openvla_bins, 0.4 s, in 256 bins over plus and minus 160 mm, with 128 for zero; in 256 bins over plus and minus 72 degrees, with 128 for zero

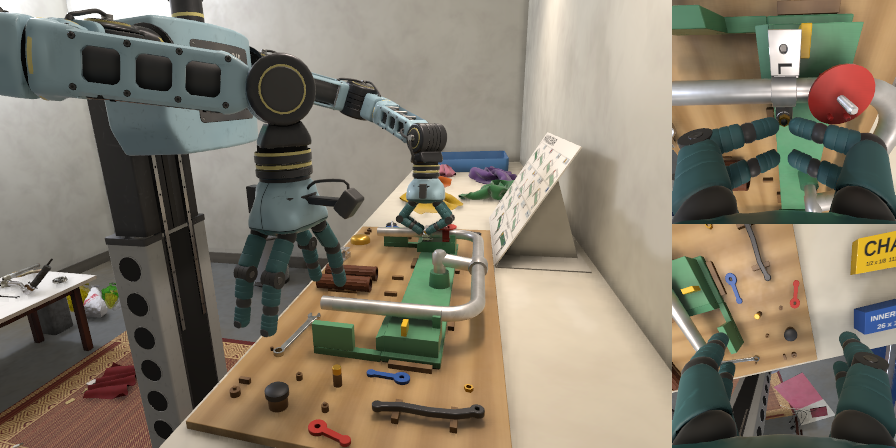R -47 80 476, 5 96 27, -54 25 -80, 112, tips 19 -66 131, 19 66 131, -19 66 131, -19 -66 131. L 204 29 953, 2 99 15, 94 4 -35, 7, tips 19 12 109, 19 -12 109, -19 -11 109, -19 12 109. Base. Camera 364, -6 -96 -26

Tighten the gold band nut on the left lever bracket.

128 128 128 128 128 128 255 128 128 128 128 128 128 128 128 128 128 128 128 127 128 128 128 132 129 0 128 123 128 128 131 128 128 132 128 128 124 128 128 128 128
